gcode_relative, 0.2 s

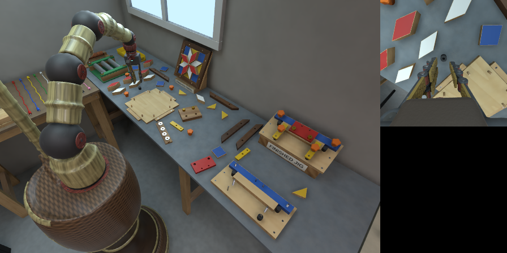R 625 468 81, 0 0 -100, 64 -76 0, 30. Base. Camera 3 -594 820, 51 48 -71, 68 -74 -1

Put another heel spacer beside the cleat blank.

G91 G1 X0.8 Y2.7 Z-10.9
